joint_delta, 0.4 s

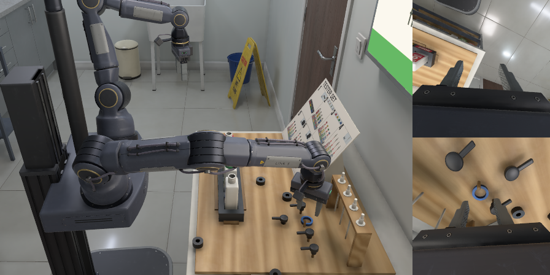R joints 15 68 28 42 -40 70 -46, 688 -246 72, 10 14 -99, -79 61 0, 47. L joints -9 -8 -15 109 -22 78 12, 320 328 295, 0 0 -100, -23 97 0, 67. Torso joints 539. Base. Camera 292 -1119 907, 7 84 -53, 100 -9 0

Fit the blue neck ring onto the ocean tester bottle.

R502504499498501496498500
